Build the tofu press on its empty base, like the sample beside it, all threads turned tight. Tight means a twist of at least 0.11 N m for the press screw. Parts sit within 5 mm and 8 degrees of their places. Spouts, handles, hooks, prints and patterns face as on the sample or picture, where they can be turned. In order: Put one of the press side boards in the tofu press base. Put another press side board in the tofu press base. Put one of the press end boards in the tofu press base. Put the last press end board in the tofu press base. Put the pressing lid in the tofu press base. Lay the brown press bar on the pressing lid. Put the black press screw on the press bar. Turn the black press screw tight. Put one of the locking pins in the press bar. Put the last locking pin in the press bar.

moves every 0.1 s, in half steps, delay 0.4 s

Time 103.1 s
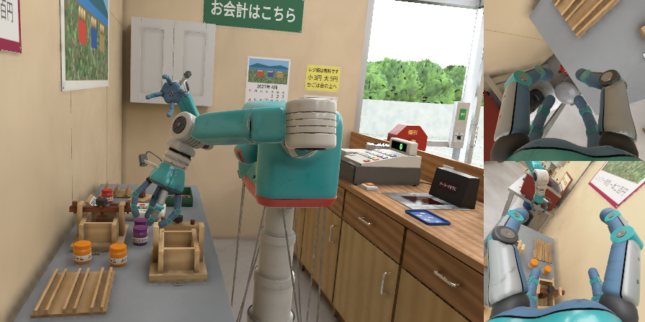C510 R438513606496513401401512506112t500437624i563500624m500563624r437500624e467558701 L454574465463591480473509596044t500529623i529500623m500471623r471500623e533514436

R491516522538506506500t500507500i489500500m500489500r511500500
R491516522538506506500t500508500i489500500m500489500r511500500
R492518521536508505500t500508500i488500500m500488500r512500500
R491520522535508506500t500508500i488500500m500488500r512500500
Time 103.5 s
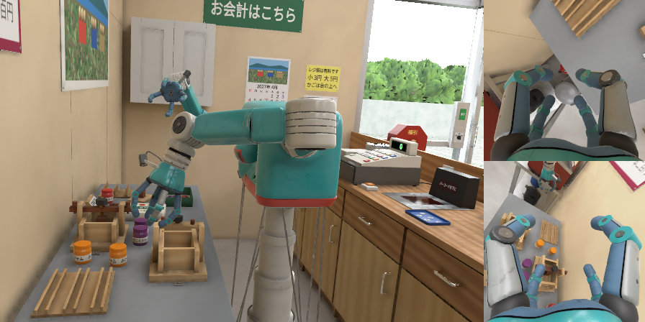C510 R437517610492535407401507511092t500445623i551500623m500551623r449500623e467549705 L454574465463591480473509596044t500529623i529500623m500471623r471500623e533514436

R493520523537506507500t500509500i494500500m500494500r506500500
R492520525537506507500t500512500i494500500m500494500r506500500
R490520524535508506500t500512500
R489522526537508507500t500503499i492500498m500492498r508500498
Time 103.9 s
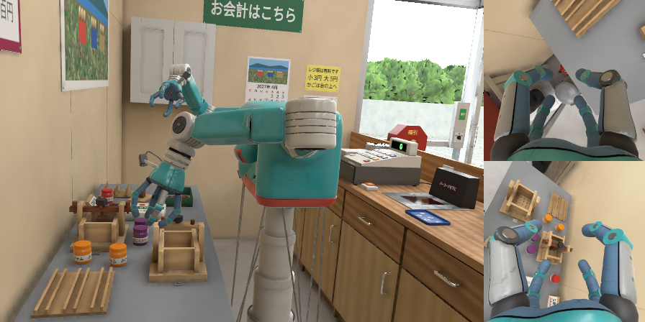C510 R434522615485559421402499517069t500454623i537500624m500537624r463500624e467537708 L454574465463591480473509596044t500529623i529500623m500471623r471500623e533514436

R489524526536508509500t500510497i482500494m500482494r518500494
R488526528536508509500t500504499i496500499m500496499r504500499
R489530530536508509500t500510498i491500497m500491497r509500497
R488532532534508508500t500498502i509500503m500509503r491500503
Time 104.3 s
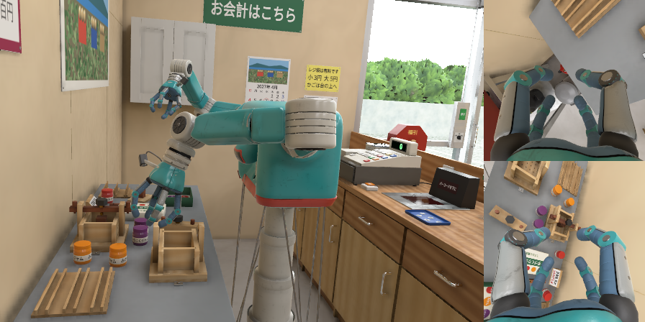C510 R431528621478577440403488520049t500468623i530500623m500530623r470500623e466529708 L454574465463591480473509596044t500529623i529500623m500471623r471500623e533514436

R485534535533508510500
R483538538535508511500
R482542545535508511500
R477552554531506509500
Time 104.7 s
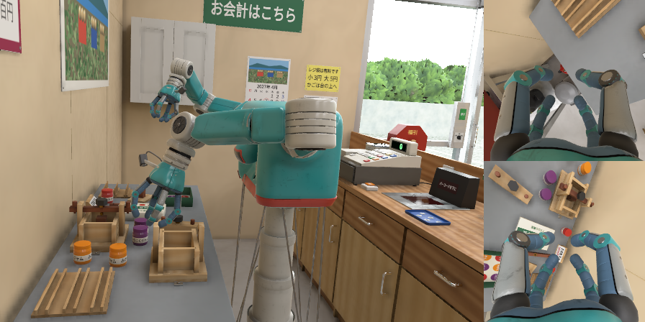C510 R428535628470588464405476521031t500475621i520500620m500520620r480500620e465523707 L454574465463591480473509596044t500529623i529500623m500471623r471500623e533514436

R475562563523506507500
R471566571516504504500 L502496501
R468566571511502501500
R468568571509502500500
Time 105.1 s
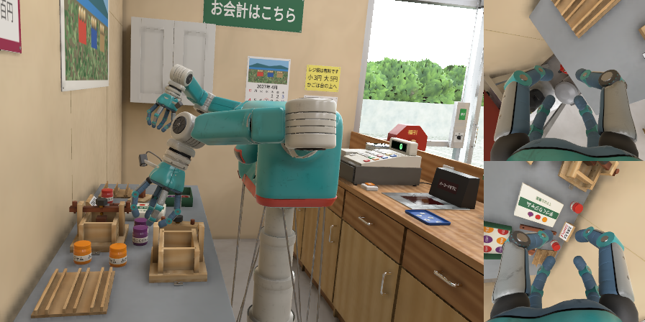C510 R424544638461592489409463519044t500471624i528500623m500528623r472500623e465522707 L454574465463591480473509596044t500529623i529500623m500471623r471500623e533514436

R468568571509502500500
R470568572505502498500
R470568572502500496500
R468568573496500491500
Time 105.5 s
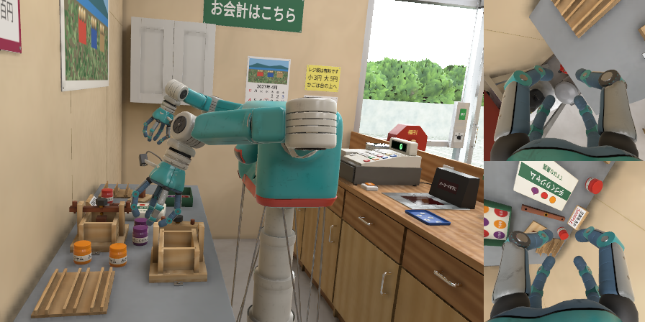C510 R417559653459591501410460517044t500471624i529500623m500529623r471500623e473526713 L454574465463591480473509596044t500529623i529500623m500471623r471500623e533514436

R468566573490500484500
R468566573488498478500
R468568573489498477500
R466568572495500475500
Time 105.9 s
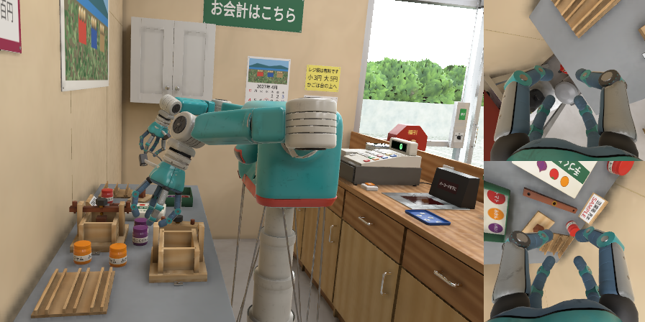C510 R410575669462592504409462516044t500471624i529500623m500529623r471500623e480528718 L454574465463591480473509596044t500529623i529500623m500471623r471500623e533514436

R467566571497500474500
R469560565502500474500
R473552558507500477500
R480540544509500482500
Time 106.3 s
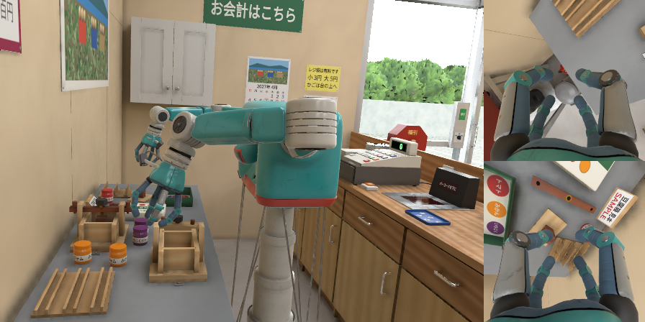C510 R403590684477597495404479518044t500471624i529500623m500529623r471500623e481534719 L454574465463591480473509596044t500529623i529500623m500471623r471500623e533514436

R486528531508500488500
R493514519505500494500
hold
hold
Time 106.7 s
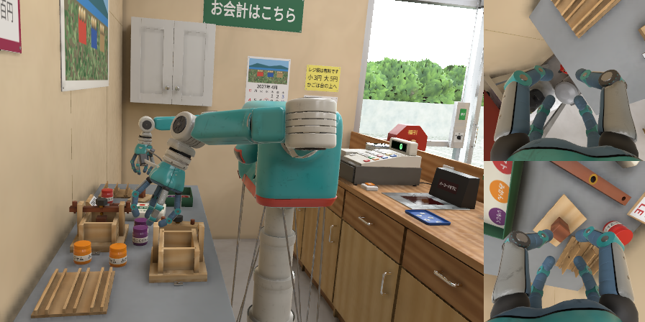C510 R397603697496600497402496518044t500471624i529500623m500529623r471500623e472542711 L454574465463591480473509596044t500529623i529500623m500471623r471500623e533514436

hold
hold
R502496501
R504494502
hold
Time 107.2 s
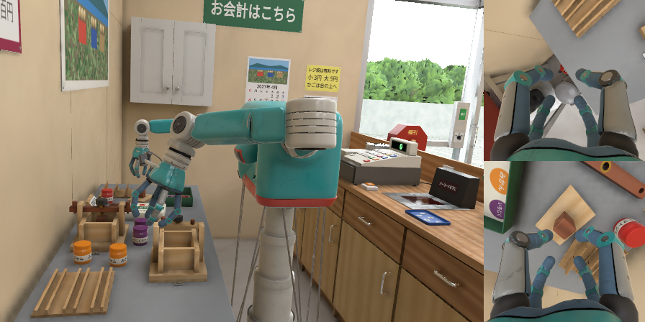C510 R395606700500600500402500517044t500471624i529500623m500529623r471500623e467544707 L454574465463591480473509596044t500529623i529500623m500471623r471500623e533514436

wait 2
R502518496
R501538494
R503550495
R501552498
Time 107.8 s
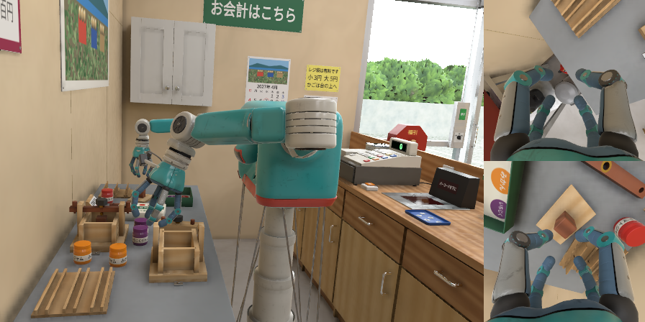C510 R396606701500600500402500517044t500471624i529500623m500529623r471500623e467544707 L454574465463591480473509596044t500529623i529500623m500471623r471500623e533514436

R503546499
R503534499
R502516501
hold
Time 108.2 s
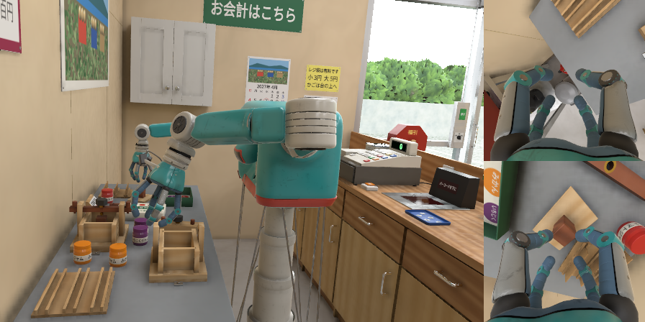C510 R396613700500600500402500518044t500471624i529500623m500529623r471500623e467547706 L454574465463591480473509596044t500529623i529500623m500471623r471500623e533514436

R500498500
hold
Rt500505500i496500500m500496500r504500500
R502498501t500506500i495500500m500495500r505500500
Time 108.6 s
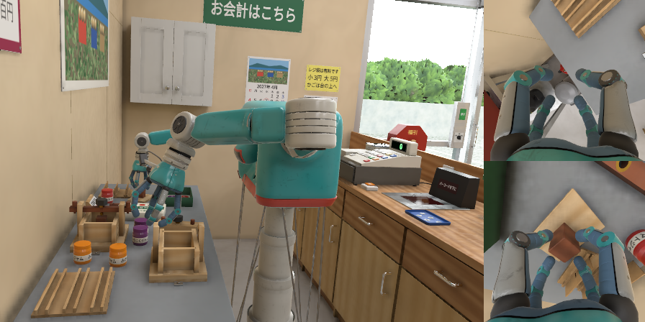C510 R396621700500600500402500518044t500471624i529500623m500529623r471500623e466551704 L454574465463591480473509596044t500529623i529500623m500471623r471500623e533514436

Rt500506500i495500500m500495500r505500500
R502500501t500506500i495500500m500495500r505500500
Rt500506500i495500500m500495500r505500500
R500498500t500506500i495500500m500495500r505500500
Rt500501500i497500500m500499500r506500500
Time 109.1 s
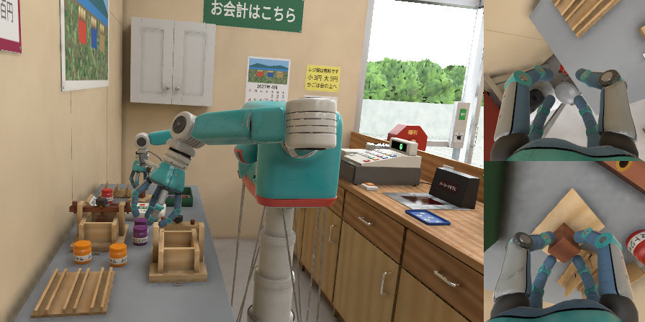C510 R396621700500600500402500518036t500475624i525500623m500525623r475500623e466552703 L454574465463591480473509596044t500529623i529500623m500471623r471500623e533514436

Rt500507497i492500497m500492497r507500497
Rt500516492i479500489m500478489r520500489
R502494501t500524485i468500479m500468479r530500479
R502488501t500525484i466500477m500466477r533500478
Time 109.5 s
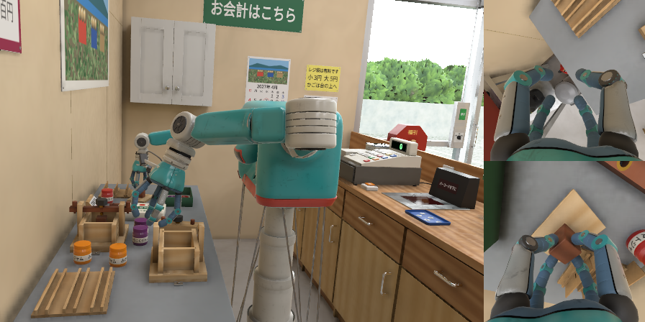C510 R396621700500600500402500518029t500480624i522500624m500522624r479500624e466552703 L454574465463591480473509596044t500529623i529500623m500471623r471500623e533514436

R502472501r532500478
R501456498i467500478r531500479
R501436498
R502422501t500524485e503456517
R502410496e501450516
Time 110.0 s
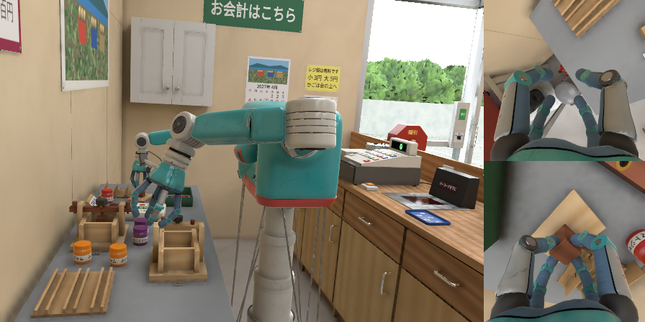C510 R396621700500600500402500518025t500482623i520500623m500521623r481500622e466551704 L454574465463591480473509596044t500529623i529500623m500471623r471500623e533514436

R503406490e501458512
R505414469500504500500
R505428446500506500500
R506438431500508500500
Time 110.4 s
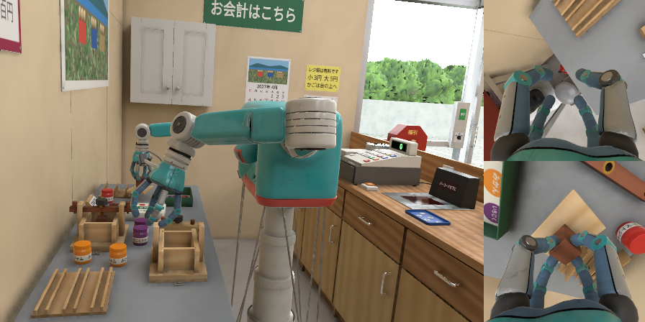C510 R396609700500600500402500517025t500482623i520500623m500521623r481500622e467545707 L454574465463591480473510596044t500529623i529500623m500471623r471500623e533514436

R505440424498510499500
R505446428497508501500
R506454438499506502500
R506464452500506500500
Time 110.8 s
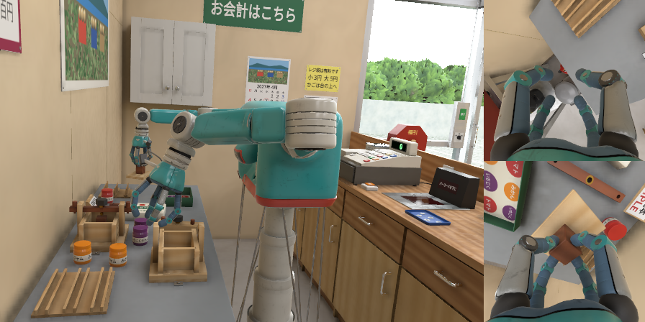C510 R396591693500600500402500520025t500482623i520500623m500521623r481500622e467537708 L454574465463591480473510596044t500529623i529500623m500471623r471500623e533514436

R505472464
R503486481498502499500
R500494496
hold
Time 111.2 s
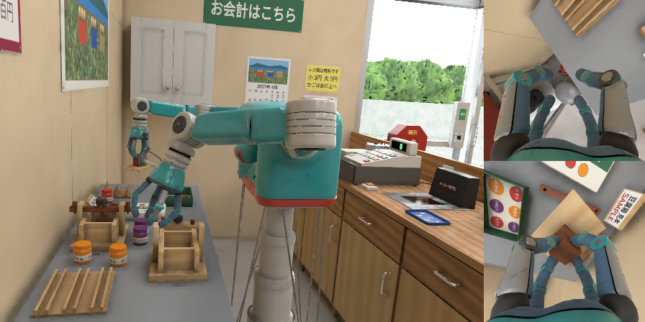C510 R397580678500600500403499525025t500482623i520500623m500521623r481500622e464534706 L454574465463591480473510596044t500529623i529500623m500471623r471500623e533514436

R502496501
B499500500
B493500502
B480500505
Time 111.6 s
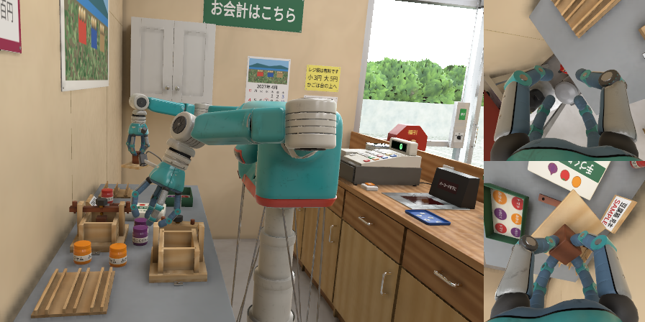C510 R398577673500600500404500528025t500482623i520500623m500521623r481500622e462534704 L454574465463591480473509596044t500529623i529500623m500471623r471500623e533514436

B467500509
B455500511
B447500514
B441500517
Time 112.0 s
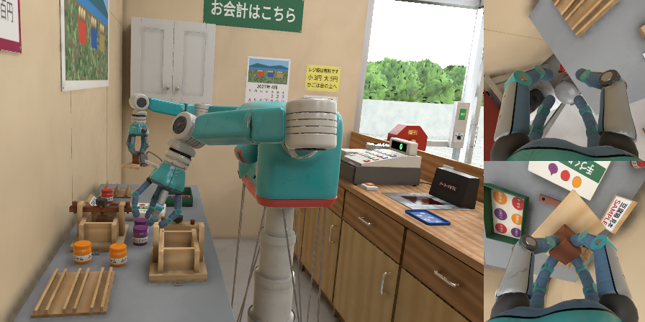C510 R398577673500600500404501527025t500482623i520500623m500521623r481500622e464534704 L454574465463591480473510596044t500529623i529500623m500471623r471500623e535514436

B440500518
B443500518
B449501518
B459501516
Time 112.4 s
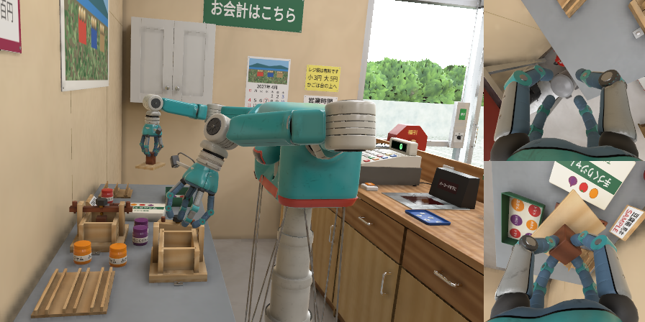C510 R415577674500600500403500525025t500482623i520500623m500521623r481500622e479534706 L476574467464591480470509595044t500529623i529500623m500471623r471500623e557514440

B471501515
B485501513
B495501514
B499501519
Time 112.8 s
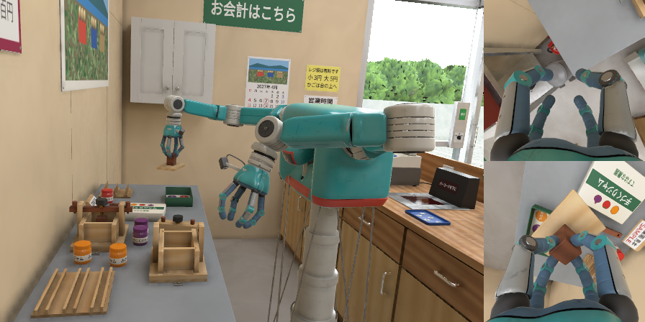C510 R436576675500600500402500522025t500482623i520500623m500521623r481500622e499534709 L504574470464591478467509594044t500529623i529500623m500471623r471500623e585514445

R498498499 L500498500 B500501528
R504494500 B501502540
L507496499 B501504549
B501505559
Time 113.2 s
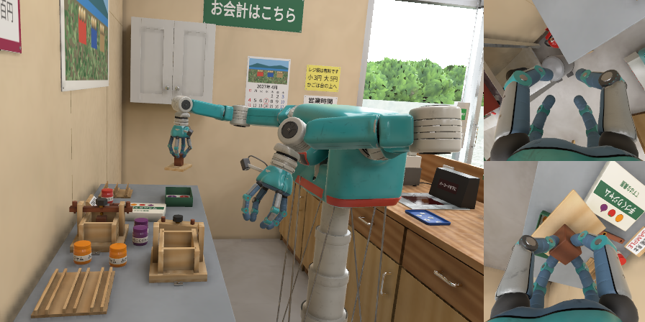C510 R441576672500600500402500519025t500482623i520500623m500521623r481500622e503534708 L515574469465591477464509593044t500529623i529500623m500471623r471500623e597514447

R499500497 B501506568
B500508572
R501496498 B500510572
L502498501 B501513574
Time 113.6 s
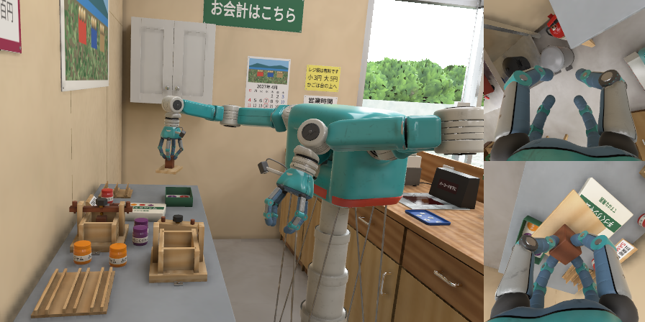C510 R433576656500600500400500508025t500482623i520500623m500521623r481500622e491534698 L529574463467591473455510589044t500529623i529500623m500471623r471500623e613514450

L501500498499498502500 B502515573
B502517566
Ri467501477m501466477r531501479 L501496503500500500500 B503519561
Ri467501477m501466477r531501479 L500496500 B503521549
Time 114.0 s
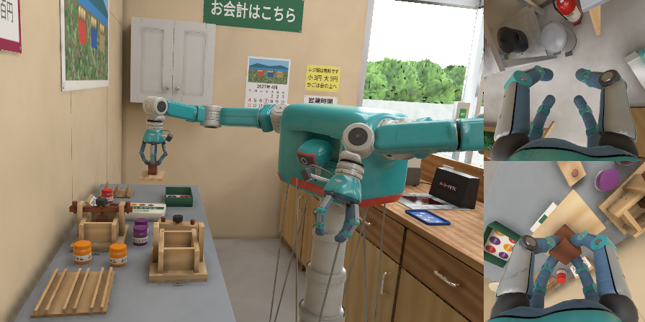C510 R423577623500600500401500487025t500482623i520500623m500521623r481500622e470534677 L557574455474591467437509577044t500529623i529500623m500471623r471500623e641514459

Ri467501477m501466477r531501479 B503523535
R500498504i467501477m501466477r531501479 L497498501 B503524526
Ri467501477m501466477r531501479 B502525514
Ri467501478m501466478r531501479
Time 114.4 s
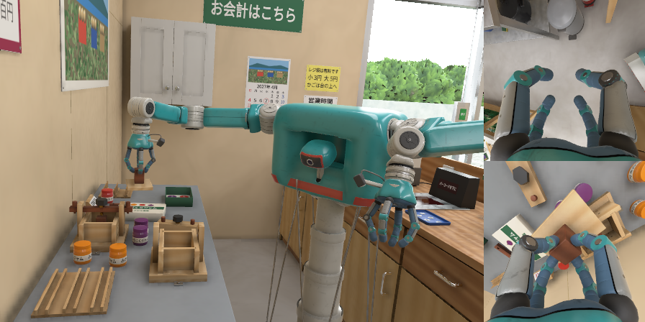C510 R419576588500600500406500467025t500482623i520500623m500521623r481500622e454534651 L586574452481590462422509562044t500529623i529500623m500471623r471500623e668514475

R502496505i467501478m501466478r531501479 L501496503
Ri467501477m501466477r531501479
Ri467501477m501466477r531501479
Ri467501477m501466477r531501479
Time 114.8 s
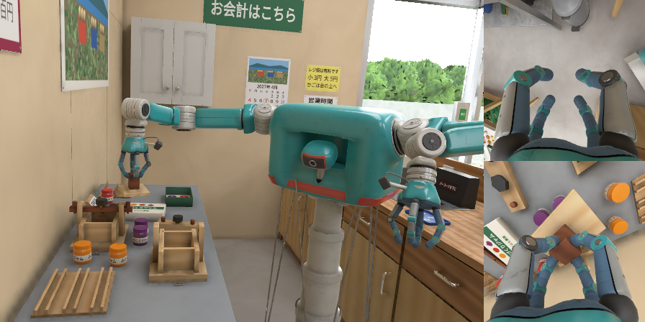C510 R419577574500600500409500459025t500482623i520500623m500521623r481500622e449534640 L597574452484591461417509555044t500529623i529500623m500471623r471500623e676514481

Ri467501477m502466477r531501479
Ri467501477m502466477r531501479
Ri467501477m502466477r531501479
Ri467501477m502466477r531501479
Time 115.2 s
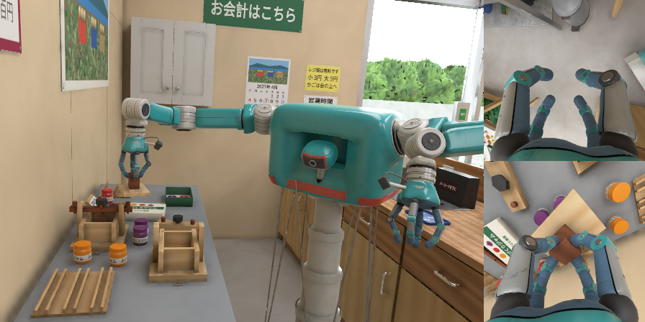C510 R419577575500600500409500459025t500482623i520500623m500521623r481500622e449534640 L596574452484591461417509555044t500529623i529500623m500471623r471500623e676514481

Ri467501477m502466477r531502479
R506496496i467501477m502466477r531502479 B500500500
R518496487500502500500i467502477m502466477r531502479
R531496473500506500500i467502477m502466477r531502479
R542494461500508500500i467502477m502466477r531502479
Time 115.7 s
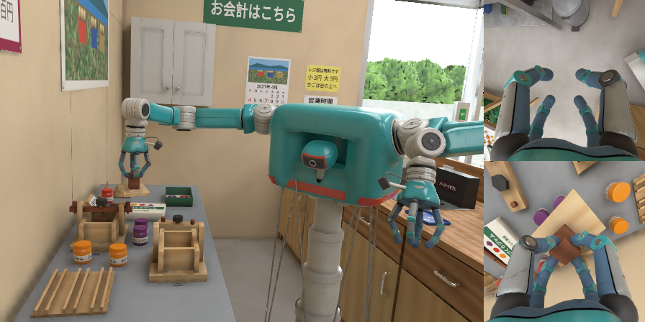C510 R419577575500600500409500459025t500482623i520500623m500521623r481500622e449534640 L596574452484591461417509555044t500529623i529500623m500471623r471500623e676514481

R556494447500508500500i467502477m502466477r531502479
R567494438500510500500i467502477m502466477r531502479
R574492432500512500500i467502477m502466477r531502479
R578492430500514500500i467502477m502466477r531502479
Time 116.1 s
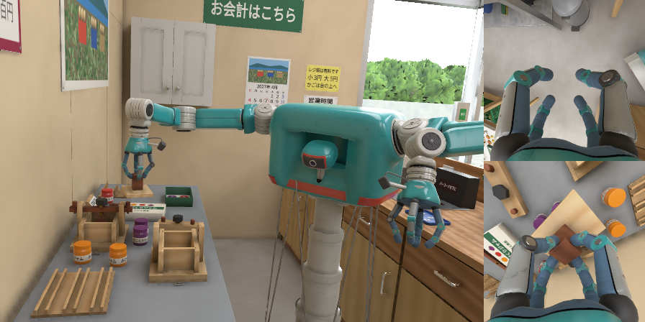C510 R424576571500600500408500462025t500482623i520500623m500521623r481500622e449534638 L597574452484591461417509555044t500529623i529500623m500471623r471500623e676514481

R576492429498514499500i467502477m502466477r531502479e508498439
R575494431498512499500i467502477m502466477r531502479e509482442
R574498432500512500500i467502477m502466477r531502479
R570510437500512500500i467502477m502466477r531502479
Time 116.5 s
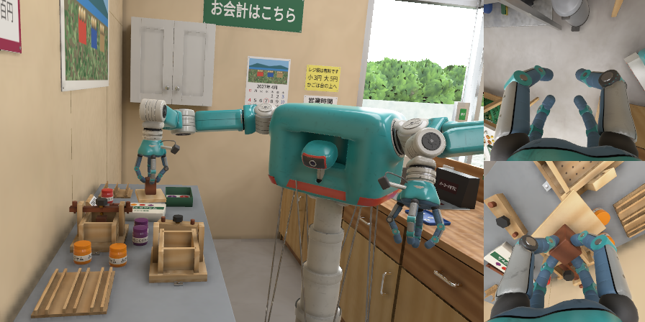C510 R438576557500600500405500469025t500482623i520500623m500521623r481500622e449537628 L596574452484591461417509555044t500529623i529500623m500471623r471500623e676514481

R558530447498510499500i467502477m502466477r531502479
R539554466498506499500i467502477m502466477r531502479
R522562482i467502477m502466477r531502479
R508548493500502500500i467502477m502466477r531502479
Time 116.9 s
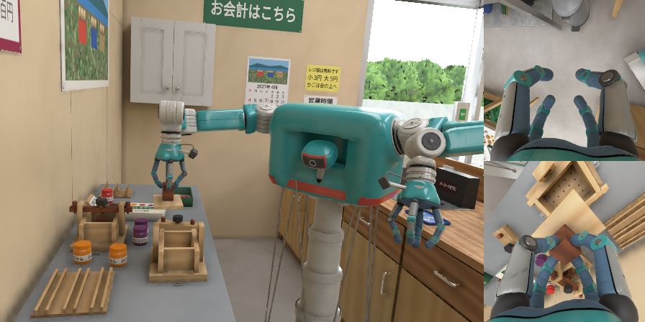C510 R454576542500600500402500478025t500482623i520500623m500521623r481500622e452535614 L597574452484591461417509555044t500529623i529500623m500471623r471500623e676514481

R503520499i467502477m502466477r531502479
R501486503i467502477m502466477r531502479
R501470503i467502477m502466477r531502479
R502478501i467502477m502466477r531502479
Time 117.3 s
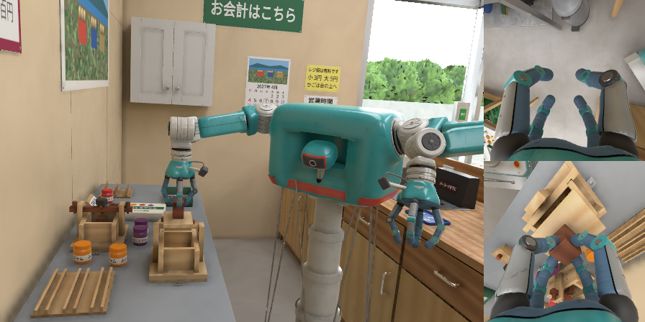C510 R462587535501600500402501482025t500482623i520500623m500521623r481500622e455541606 L596574452484591461417509555044t500529623i529500623m500471623r471500623e676514481

Ri467502477m502466477r531502479
Ri467502477m502466477r531502479
Ri467502477m502466477r531502479
R501502503499500502500i467502477m502466477r531502479
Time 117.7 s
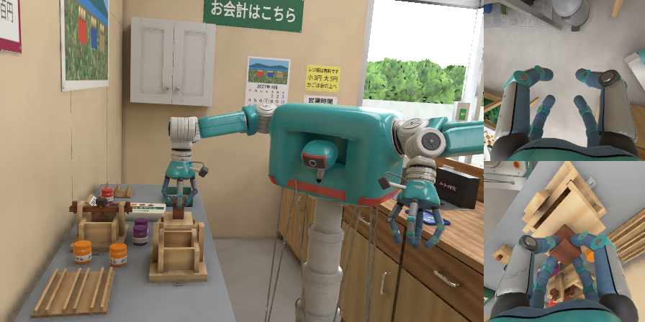C510 R462585535500600500401500483025t500482623i520500623m500521623r481500622e455542606 L596574452484591461417509555044t500529623i529500623m500471623r471500623e676514481

R502514505i467502477m502466477r531502479
R503524508498500504500i467502477m502466477r531502479
R504528509i467502477m502466477r531502479
R504530506i467502477m502466477r531502479
R503530504499500502500i467502477m502466477r531502479
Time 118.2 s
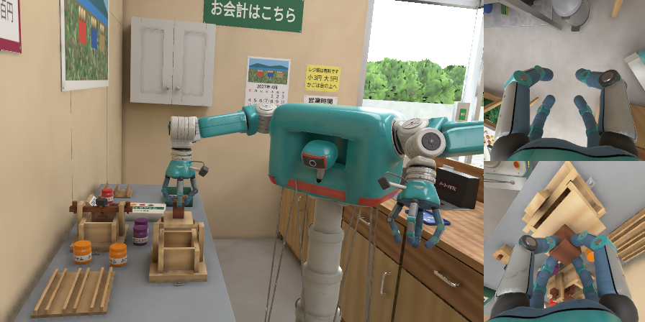C510 R462586535500600500401500483025t500482623i520500623m500521623r481500622e455541606 L596574452484591461417509555044t500529623i529500623m500471623r471500623e676514481

R504528502i467502477m502466477r531502479
R501526503i467502477m502466477r531502479
R501520503i467502477m502466477r531502479
Ri467502477m502466477r531502479
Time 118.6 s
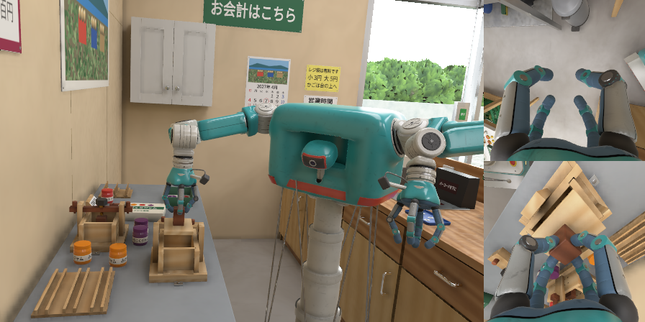C510 R462592536498600499401498483025t500482623i520500623m500521623r481500622e455545608 L596574452484591461417509555044t500529623i529500623m500471623r471500623e676514481

Ri467502477m502466477r531502479
Ri467502477m502466477r531502479
Ri467502477m502466477r531502479
R500496500501500498500t501523486i467502477m502466477r531502479
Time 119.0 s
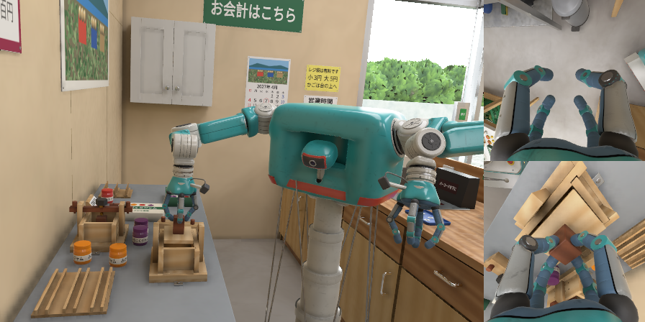C510 R462598536498600499401498483025t500482623i520500623m500521623r481500622e456548609 L596574452484591461417509555044t500529623i529500623m500471623r471500623e676514481

R500496500503500495500i467502477m502466477r531502479
R501496498503500495500i467502477m502466477r531502479
Ri467502478m502466477r531502480
Ri467502478m502466477r531502480
Ri467502477m502466477r531502479
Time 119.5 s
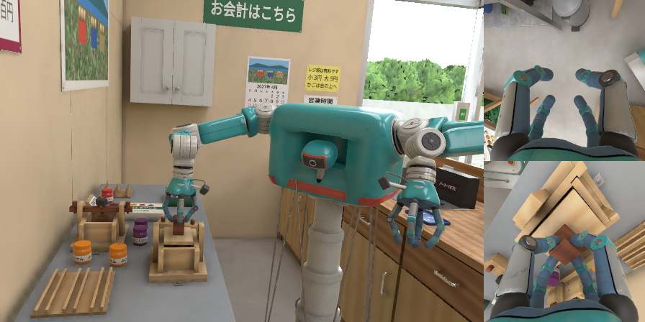C510 R462599536499600499401499483025t500482623i520500623m500521623r481500622e456548609 L596574452484591461417509555044t500529623i529500623m500471623r471500623e676514481

Ri467502477m502466477r531502479
R502498501i467502477m502466477r531502479
R502502501i467502478m502466477r531502480
R502504501500502500500i467502478m502466477r531502480
R502504501i467502477m502466477r531502480
R501506503i467502477m502466477r531502480
R501510503i467502477m502466477r531502480
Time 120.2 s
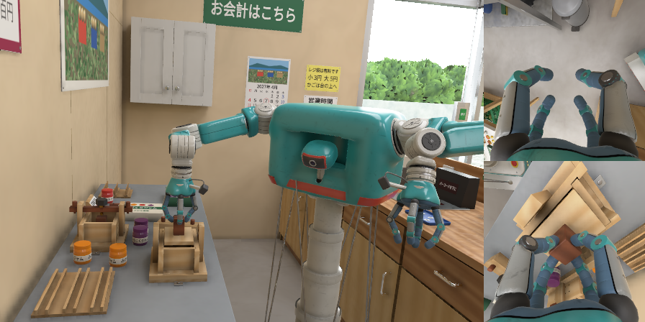C510 R462599536501600500401501483025t500482623i520500623m500521623r481500622e456548608 L596574452484591461417509555044t500529623i529500623m500471623r471500623e676514481

R501510503i467502477m502466477r531502480e499500502
Ri467502477m502466477r531502480
Ri467502477m502466477r531502480
Ri467502477m502466477r531502480
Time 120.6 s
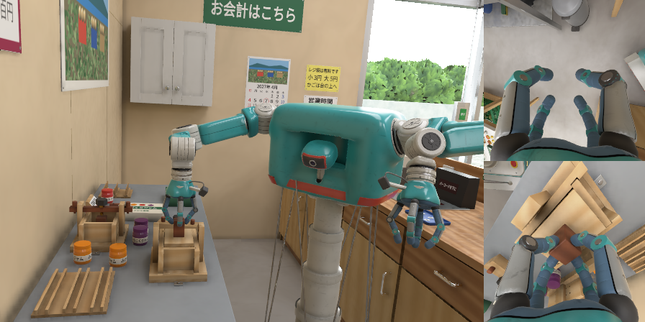C510 R462600536501600500401501484025t500482623i520500623m500521623r481500623e456549608 L596574452484591461417509555044t500529623i529500623m500471623r471500623e676514481

Ri467502477m502466477r531502480
R500506500i467502477m502466477r531502480
R502524501502498501500i467502477m502466477r531502480
R504540502i467502477m503466477r531503480
R501546503i467502477m503466477r531503480
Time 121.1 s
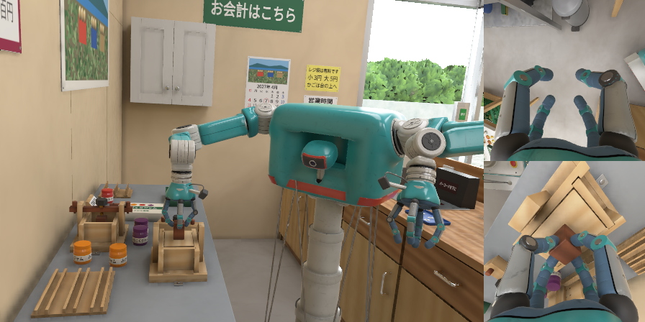C510 R462602536501600500401501484025t500482623i520500623m500521623r481500623e456549608 L596574452484591461417509555044t500529623i529500623m500471623r471500623e676514481

R499544502i467502477m503466477r531503480
R502538501i467502477m503466477r531503480
R502526501499500502500i467502477m503466477r531503480
Ri467502477m503466477r531503480
